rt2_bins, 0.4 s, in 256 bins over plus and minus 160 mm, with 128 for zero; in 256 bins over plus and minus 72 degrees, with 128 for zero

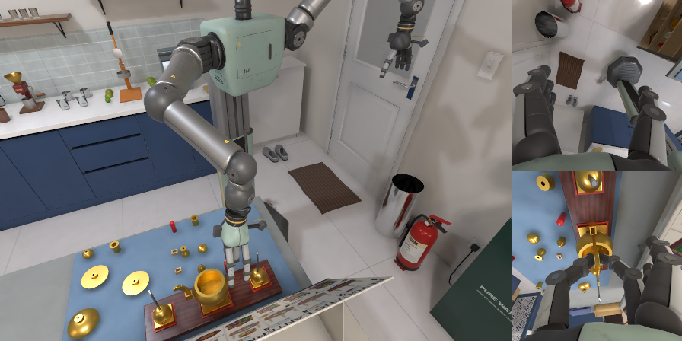R 597 -475 217, 2 -25 -97, 97 -24 8, 0, tips 0 -10 144, 23 78 145, 0 8 146, -23 83 143. L 456 471 517, 0 0 -100, 0 -100 0, 126, tips 0 76 145, 23 -74 147, 0 -74 147, -23 -74 147. Base. Camera 1012 -666 906, -63 46 -63, 61 79 -3

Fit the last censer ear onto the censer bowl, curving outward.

0 128 128 116 128 128 127 255 128 128 128 128 128 128 128 128 128 128 128 128 128 128 128 128 128 128 0 128 128 128 128 128 128 128 128 128 128 128 128 128 128 128
